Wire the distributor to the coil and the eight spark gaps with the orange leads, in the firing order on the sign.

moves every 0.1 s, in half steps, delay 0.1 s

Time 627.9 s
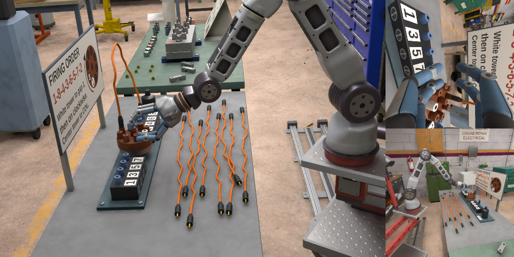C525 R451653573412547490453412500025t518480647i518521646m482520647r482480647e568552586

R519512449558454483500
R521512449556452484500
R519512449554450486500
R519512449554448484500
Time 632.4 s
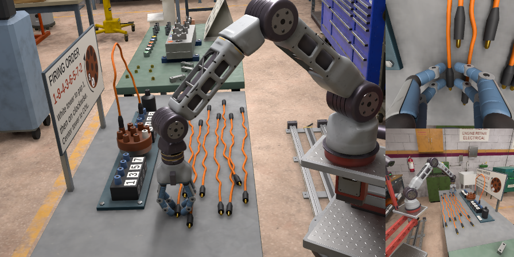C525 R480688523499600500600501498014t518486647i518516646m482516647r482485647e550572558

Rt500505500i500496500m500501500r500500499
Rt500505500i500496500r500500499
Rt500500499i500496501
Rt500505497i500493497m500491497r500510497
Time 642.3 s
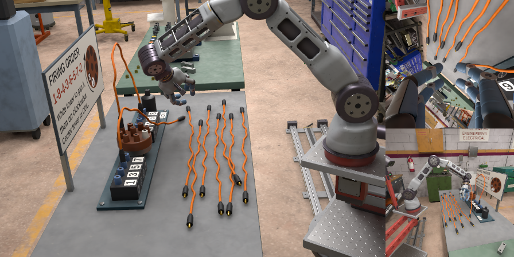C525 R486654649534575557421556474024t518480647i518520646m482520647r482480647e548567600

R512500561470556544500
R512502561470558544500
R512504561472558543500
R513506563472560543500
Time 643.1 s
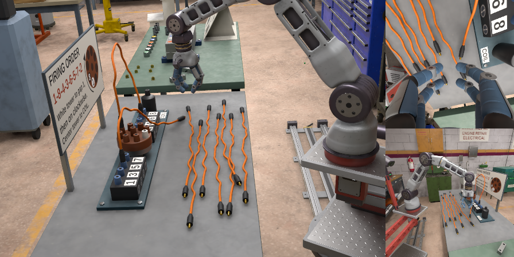C525 R489658674503600501409502541024t518480647i518520646m482520647r482480647e562562625

R503530541489526512500
R502530527495512504500
R500518513
hold
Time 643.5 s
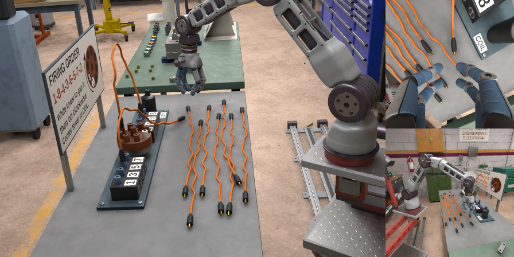C525 R490664682495600494417499555024t518480647i518520646m482520647r482480647e563565633

R499500498
hold
hold
hold
R485520486496498501500
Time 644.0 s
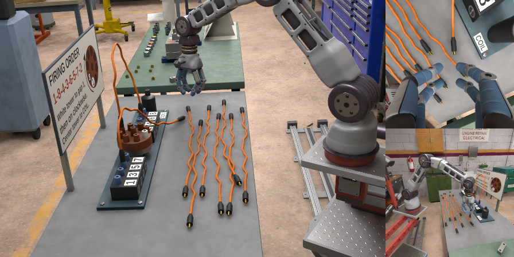C525 R490664682495600494417499555024t518480647i518520646m482520647r482480647e562565633

R467542469494494502500
R453564454492492503500
R451570453491490505500
R460570461493492504500
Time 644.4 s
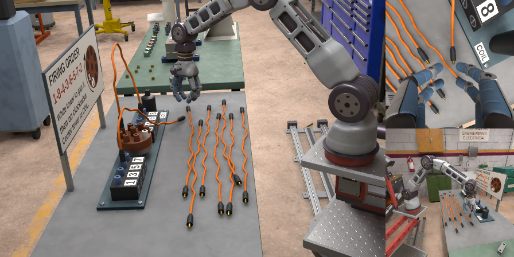C525 R484671676494599491415500552024t518480647i518520646m482520647r482480647e558569634

R474560473495496504500
R486544484498498501500
R496532493
R497520499
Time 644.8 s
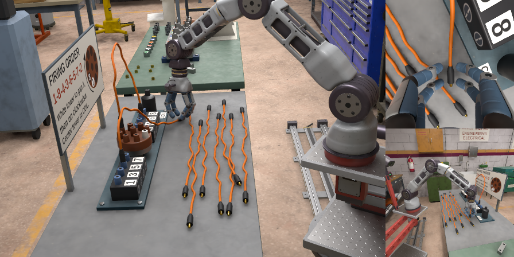C525 R478684669493599487413500549024t518480647i518520646m482520647r482480647e551575634

R500512500
hold
hold
R500500500
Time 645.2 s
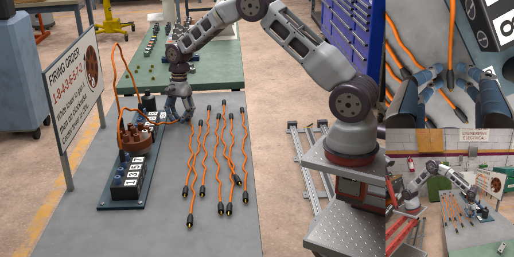C525 R477687669493599487413500549024t518480647i518520646m482520647r482480647e550576635

hold
Rt500502500i500499500m500498500r500502500
Rt500505500i500496500m500495500r500505500
hold
Rt500505500i500496500m500495500r500505500
Rt500505500i500495500m500495500r500505500
Rt500505500m500495500r500505500
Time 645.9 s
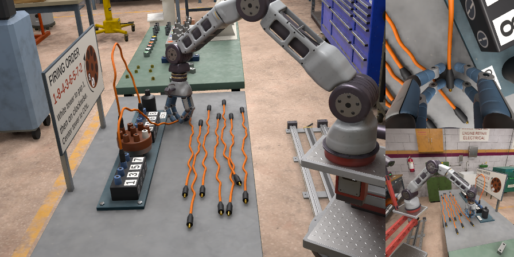C525 R477687669493599487413500549014t518486647i518516646m482516647r482485647e550576635

Rt500505500i500495500m500500499r500501500
Rt500505500i500495500m500500499r500500499
Rt500505500i500495500
Rt500506500i500495500
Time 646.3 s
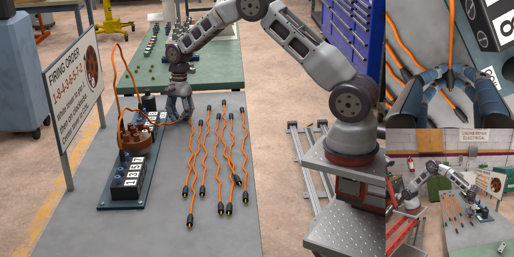C525 R477687669493599487413500549005t518490647i518512647m482516647r482485647e550576635

Rt500502499i500498499r500502500
Rt500512494i500483492m500484494r500516494
Rt500522488i500470483m500471486r500529486
Rt500528483i500462475m500463478r500537477
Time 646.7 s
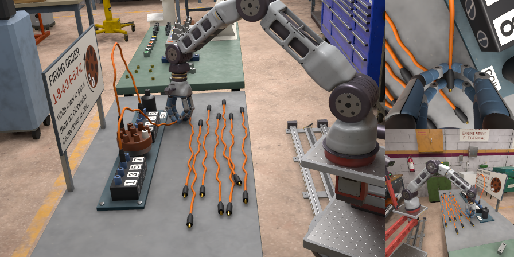C525 R477687669493599487413500549004t518491647i518511647m482515646r482487646e550576635

R500498500t500525485i500465479m500467482r500533481
R501486496501500502500t500520489i500471485m500474487r500526487
R501472489499498504500
R498460473494498513500
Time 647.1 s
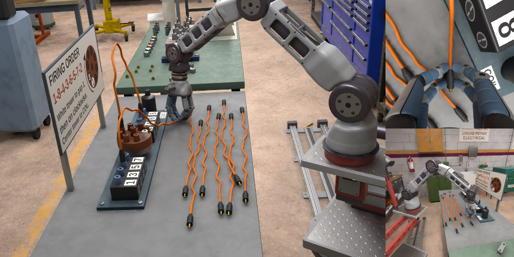C525 R477685669492599487413499549003t518492647i518511647m482514646r482488646e550576634

R495456460484498520500
R487452449473500532500
R480454446465504541500t500521488i500470483m500472486r500527485
R474454446463508546500t500524486i500466480m500469483r500531482
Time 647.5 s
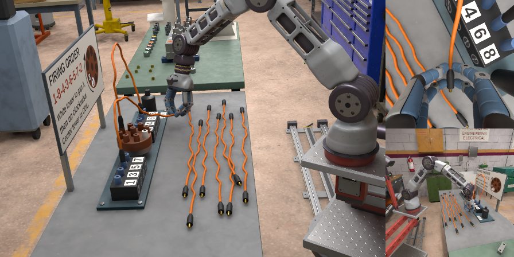C525 R475676660475593474413491549003t518492647i518511647m482514646r482488646e556569632

R467456446465510547500t500526485i500463478m500466481r500534480
R463456445466514545500t500527484i500462476m500464479r500535479
R458454444466518545500
R456454443466522543500
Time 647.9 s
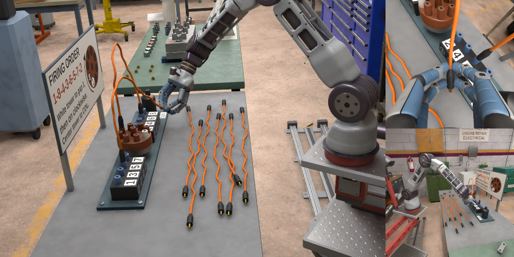C525 R467666647446572456423478559003t518492647i518511647m482514646r482488646e562564632

R455454441467526540500
R457456440466528537500
R458456442463532533500
R460460444462534532500
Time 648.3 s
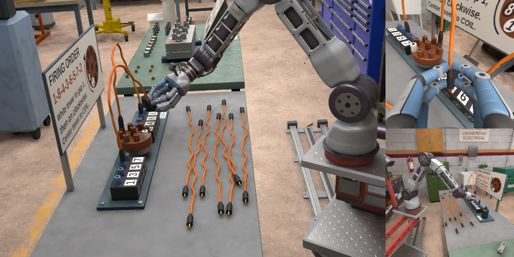C525 R458656635421542455442476578003t518492647i518511647m482514646r482488646e563562628

R464462442461536530500
R466466442461538528500
R469470439464536525500
R470480440473530521500
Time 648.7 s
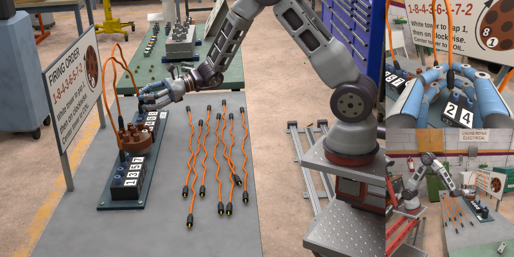C525 R450647623406514469468491594003t518492647i518511647m482514646r482488646e560562621

R469488445480520517500t500525486i500465479m500468482r500532482
R467498458t500522488i500468482m500471485r500529485
R470504474496500506500t500520489i500471485m500474487r500525487
R480502492
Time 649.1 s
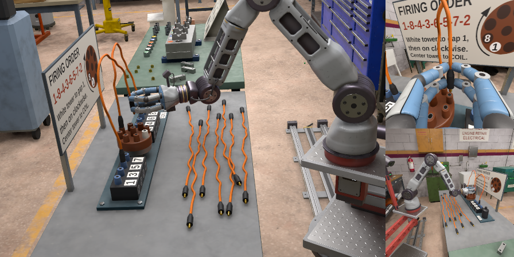C525 R444645613402502479479500598003t518492647i518511647m482514646r482488646e554564612

R493502498
R500500500
hold
R500502500
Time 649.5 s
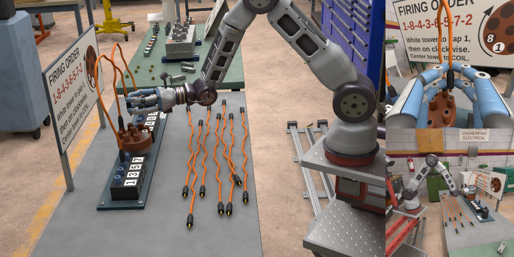C525 R442645612402501479479500598003t518492647i518511647m482514646r482488646e552565612

R497512499501500504500
R495522497503500508500
R494530496503500509500
R496528499503500508500
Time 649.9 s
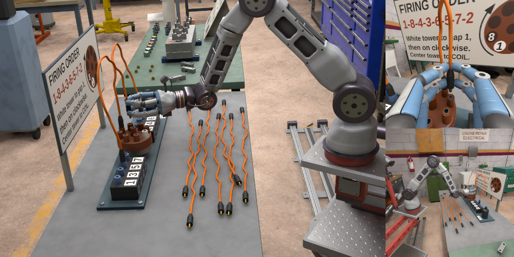C525 R441648612402498478479498598003t518492647i518511647m482514646r482488646e549568612

R497524499
R500520500
R500520500
R500522500
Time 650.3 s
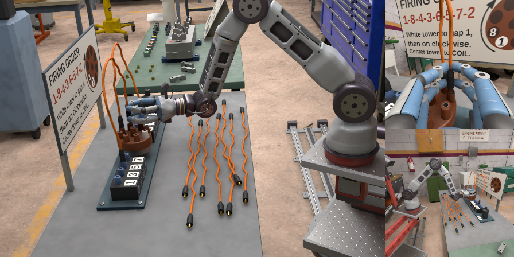C525 R441653612402495478479497598003t518492647i518511647m482514646r482488646e544572613

R502526499t500521488i500470483m500472486r500527485
R502534499t500524486i500466480m500469483r500531482
R503532501t500526485i500463478m500466481r500534480
R503532501t500527484i500462476m500464479r500535479
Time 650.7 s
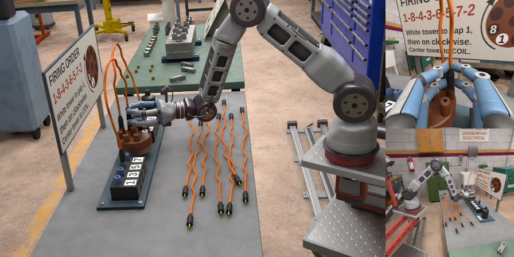C525 R441656612403494478479497598003t518492647i518511647m482514646r482488646e542575614

R504528499
R504528499
Rr500535478
R504524499
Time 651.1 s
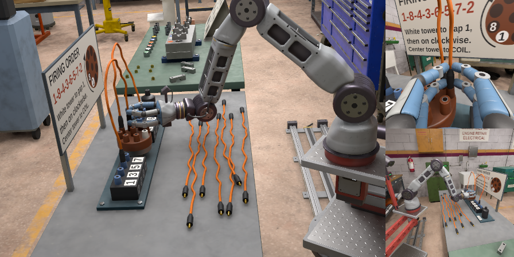C525 R441656612403495478478498598003t518492647i518511647m482514646r482488646e542575614

R504512499
R501502497
R501498497
R502496499
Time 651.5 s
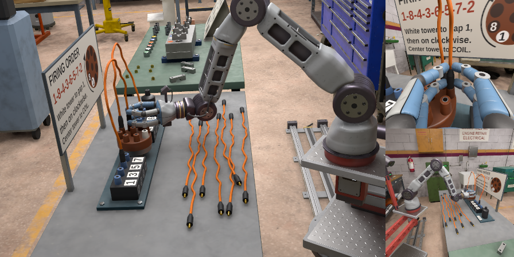C525 R441656612402496479479498598003t518492647i518511647m482514646r482488646e542574614

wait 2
R500498500t500524486i500466479m500468482r500532481
R502500499t500510493i500481490m500482491r500517491
Rt500494499i500501498m500499499r500499499
R504500501t500488500i500509500m500506501r500492501
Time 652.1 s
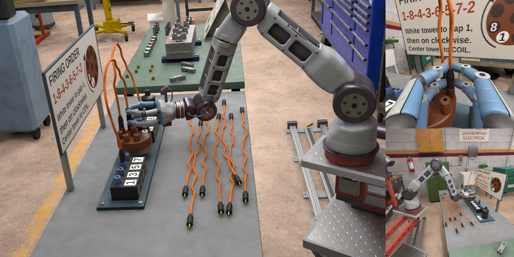C525 R441656612402496478479497598004t518491647i518511647m482514646r482487646e543574614

R516498503500502500500t500488500i500511500m500507500r500492500
R530494509499502498500i500510501m500507501r500492501
R544492523503496491500t500498500i500504500m500503500r500494500
R547492539510486484500r500498500
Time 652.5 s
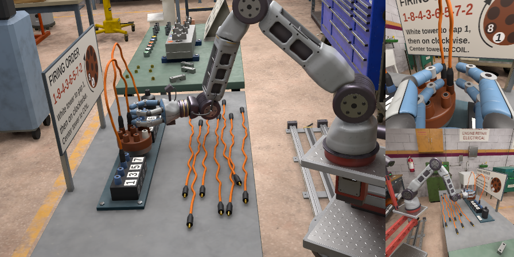C525 R445655613402497479479498598026t518479646i518521646m482521647r482479647e544573614

R546498550520472477500i500499500m500499500r500501500
R544504555530462471500
R544508561542458469500
R546512563546460468500
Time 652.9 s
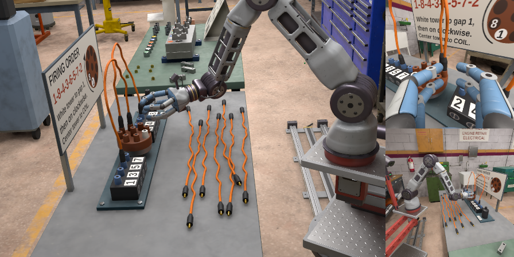C525 R455656623410518461458487590024t518480646i518520646m482520647r482479647e555566623

R550514561549462469500
R552512563551466468500
R557514563551468468500
R560512560551468468500
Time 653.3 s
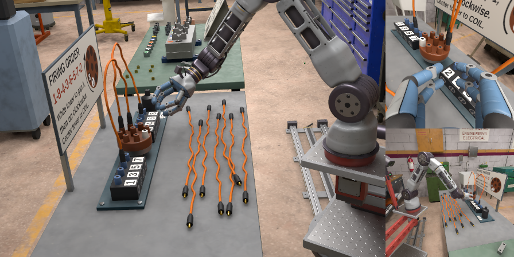C525 R465659636429552453433470568024t518480646i518520646m482520647r482480647e565561628

R561514558548468467500
R561512556547468465500
R560512554549468463500
R558510548548468461500
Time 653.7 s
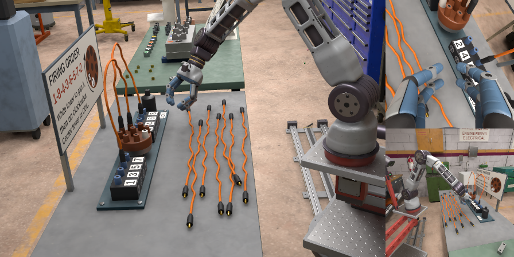C525 R479663649453580463414469540024t518480646i518520646m482520647r482480647e570558627

R556510542547470457500
R554508537547472457500
R548508530544476460500
R544508523535480467500
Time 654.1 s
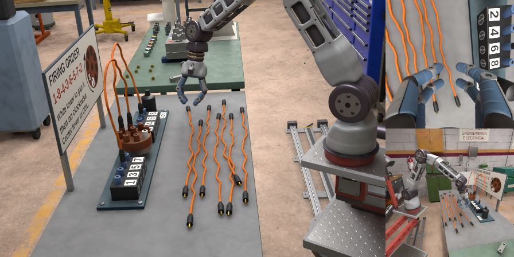C525 R491665659484598488402485513024t518480646i518520646m482520647r482480647e570557624

R533514517522488476500
R524518509510494484500
R511516503
hold
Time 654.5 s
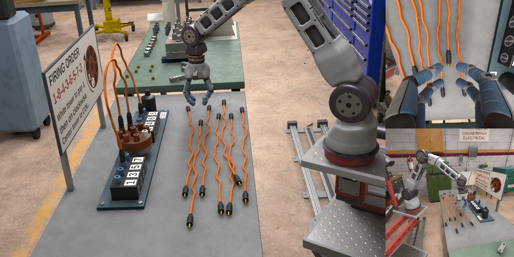C525 R498668663499600501400499505024t518480646i518520646m482520647r482480647e568557622

R501502497
hold
R499504498499500498500t500501500i500499500m500498500r500502500
R499518490t500502500i500497500m500496499r500504499
R497534478501500496500t500507498i500489497m500489496r500512496
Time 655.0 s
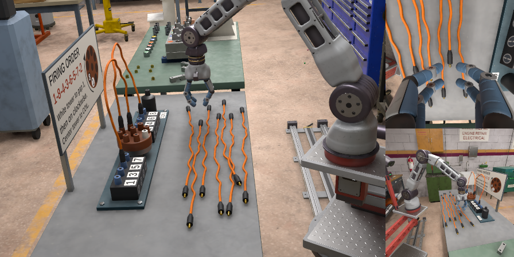C525 R498668663500600500400500505024t518480646i518520646m482520647r482480647e568557622

R496552468501500496500t500501500i500499500m500499500r500501500
R493562466501502496500
R498562473501502496500
R499552484i500502501
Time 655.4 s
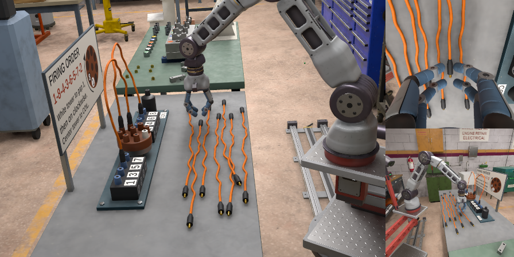C525 R497678657503600501400503505017t518483646i518516646m482516646r482485646e563560621

R499540492
R501528497
R500518500
R501510502
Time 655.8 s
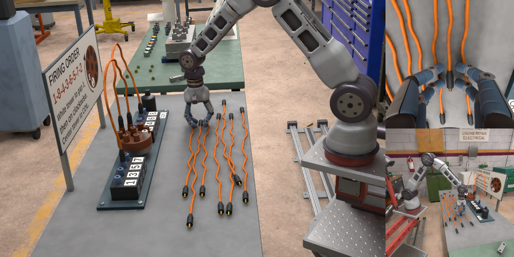C525 R497687655504600501400504506020t518482646i518518647m482517647r482482647e558563622

hold
hold
R500504500
hold
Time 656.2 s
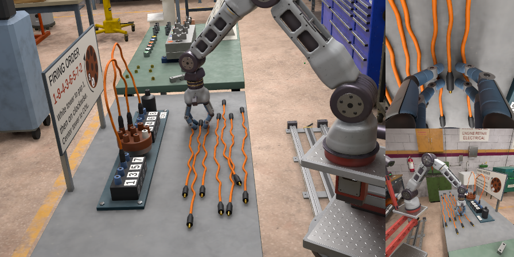C525 R497688655504600501400504506020t518482646i518518647m482517647r482482646e558564622

Rt500503500i500496500m500496500r500503500
Rt500504500i500495500m500495500r500504500
Rt500505500i500495500
Rt500504500i500495500m500495500r500505500
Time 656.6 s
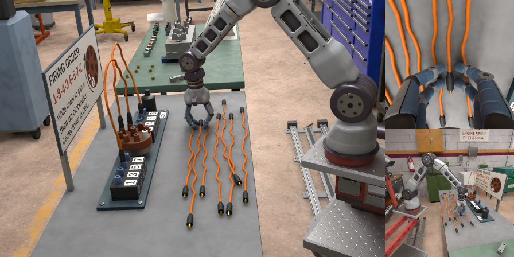C525 R497688655504600501400504506015t518484646i518516647m482515647r482482646e558564622

Rt500504500i500495500m500501500
Rt500504500i500495500m500501500r500501500
Rt500505500i500495500
Rt500505500i500495500r500499500
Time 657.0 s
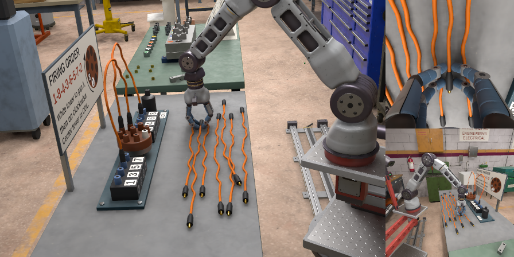C525 R497688655504600501400504506005t518489646i518510647m482514647r482484647e558564622

Rt500505500i500494500
Rt500507497i500489496m500490497r500510497
Rt500518491i500475487m500476489r500525490
Rt500527484i500464475m500464479r500536480
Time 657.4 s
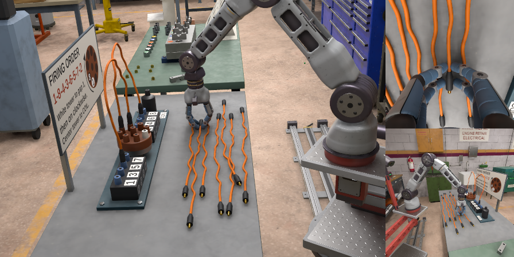C525 R497688655504600501400504506004t518489648i518509648m482514647r482484647e558563622

R499496498t500528484i500462474m500464478r500536479
R496482493503498501500
R488468483503502509500
R479460469502512520500
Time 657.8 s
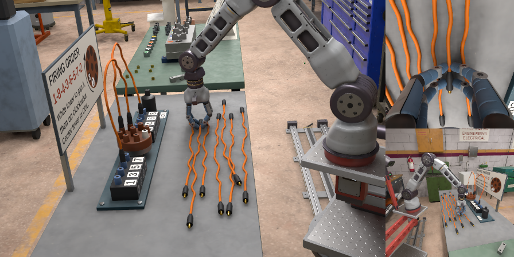C525 R496686655503600501400503505003t518490647i518509648m482512646r482487646e559563622

R471460457499526530500
R467460452497540537500
R467462452495548542500
R467464452494550544500
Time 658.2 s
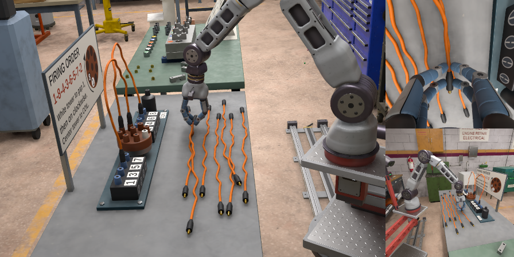C525 R490678647484599503404484522003t518490647i518509648m482512646r482487646e566556615

R465464453491550543500
R463462453491548543500
R460458450491548543500
R459458446489546544500
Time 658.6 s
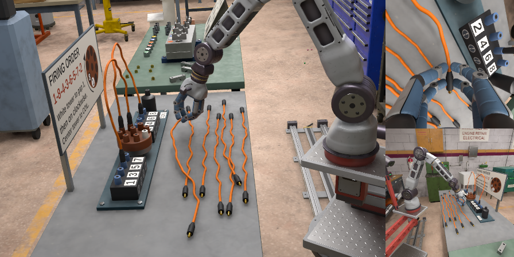C525 R482670637457590508427460555003t518490647i518509648m482512646r482487646e575550608

R456456445487544544500
R455456446487544544500
R451454442487542544500
R451456440486542547500
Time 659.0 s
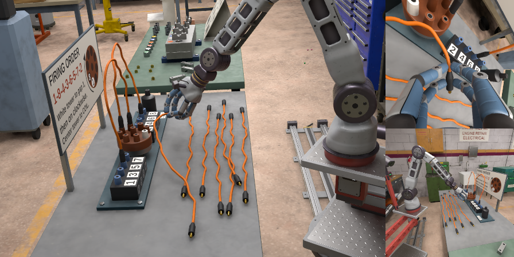C525 R473661626435574518463448577003t518490647i518509648m482512646r482487646e578548601

R451458442486540547500
R452460444486538547500
R451464447485538549500
R451468447485538551500
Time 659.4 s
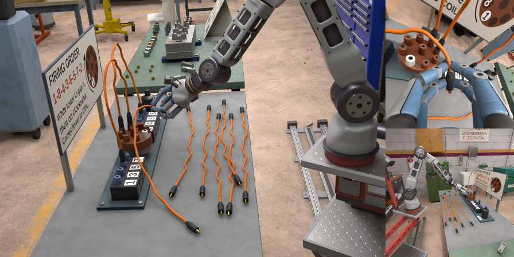C525 R463652615422553533504452588003t518490647i518509648m482512646r482487646e575549593

R451472447488538552500
R449476449488538552500
R446482451489536554500
R441486450489534554500
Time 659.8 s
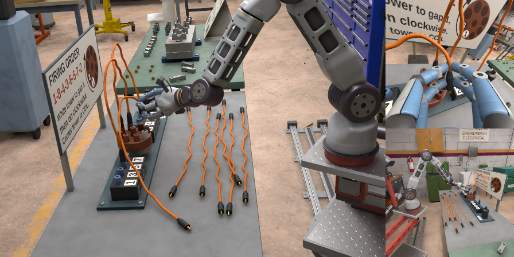C525 R453645604418528551543470585003t518490647i518509648m482512646r482487646e563555582

R439492455491528549500
R437500464494520540500
R446506482496512527500
R458510499498506513500t500527484
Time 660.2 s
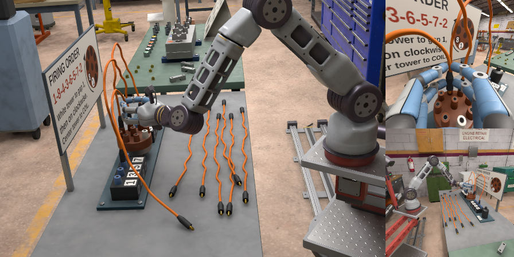C525 R441643595425505566565496575003t518490647i518509648m482512646r482487646e548569571

R473506509
hold
R498500501500500500500
hold
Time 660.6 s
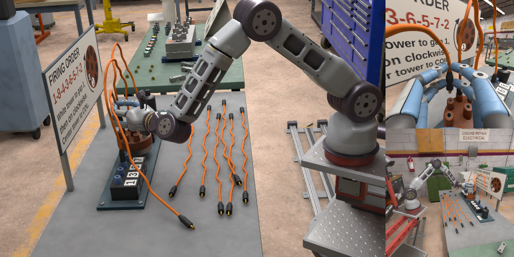C525 R434644595426502568568500574003t518490647i518509648m482512646r482487646e543574570

hold
hold
hold
hold
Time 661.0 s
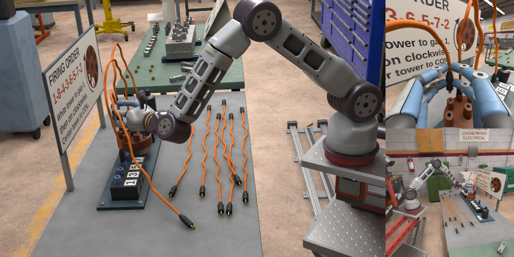C525 R434644595427502568568500573003t518490647i518509648m482512646r482487646e543574570

hold
hold
R499512503
R497524503503500501500
